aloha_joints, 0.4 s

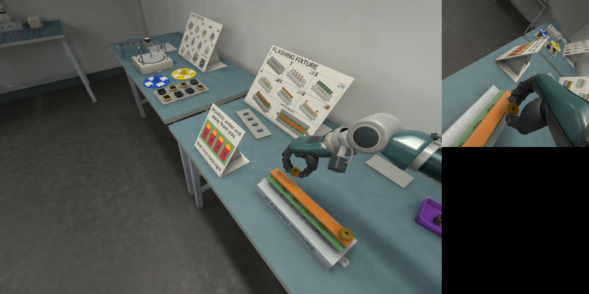R joints 88 40 -93 99 98 -51 -16, 534 -3 149, -1 0 -100, 32 95 -1, 21, tips 15 28 124, 24 62 125, 6 65 126, -10 43 56, -22 42 51. Torso joints 676. Base. Camera 127 33 600, 63 31 -71, 44 -90 0
[1.540, 0.698, -1.618, 1.730, 1.704, -0.888, -0.273, 0.22, 0.015, 0.028, 0.124, 0.024, 0.062, 0.125, 0.006, 0.065, 0.126, -0.010, 0.043, 0.056, -0.022, 0.042, 0.051, 0.676, 0.000, 0.000, 0.000]

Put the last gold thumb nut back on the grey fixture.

[1.564, 0.566, -1.658, 1.580, 1.868, -0.894, -0.522, 0.07, 0.015, 0.042, 0.120, 0.023, 0.058, 0.123, 0.006, 0.056, 0.123, -0.010, 0.043, 0.056, -0.022, 0.042, 0.050, 0.674, 0.000, 0.000, 0.000]
